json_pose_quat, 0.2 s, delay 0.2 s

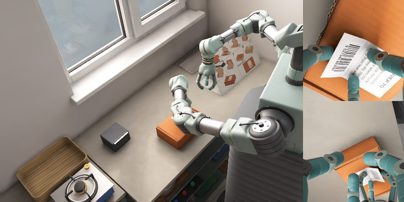R 460 -241 204, -1 14 -99, -34 93 13, 31, tips 0 -24 147, 20 12 146, -20 11 146. L 505 -73 91, -13 3 -99, 67 74 -6, 49, tips 0 30 147, 33 -19 146, -25 -15 146. Base. Camera -32 846 1291, 45 -55 -70, -84 -53 -13
{"right": {"position": [0.460, -0.241, 0.204], "rotation": [0.007, -0.171, 0.983, 0.069], "gripper": 0.031, "thumb": [0.000, -0.024, 0.147], "index": [0.020, 0.012, 0.146], "middle": [-0.020, 0.011, 0.146]}, "left": {"position": [0.505, -0.073, 0.091], "rotation": [0.065, -0.359, -0.931, 0.010], "gripper": 0.049, "thumb": [0.000, 0.030, 0.147], "index": [0.033, -0.019, 0.146], "middle": [-0.025, -0.015, 0.146]}, "base": [0.000, 0.000, 0.000]}

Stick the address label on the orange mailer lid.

{"right": {"position": [0.460, -0.240, 0.204], "thumb": [0.000, -0.023, 0.147], "middle": [-0.020, 0.012, 0.146]}, "left": {"position": [0.482, -0.067, 0.098], "rotation": [-0.024, -0.360, -0.933, -0.002], "gripper": 0.045, "index": [0.027, -0.016, 0.146], "middle": [-0.026, -0.014, 0.146]}}
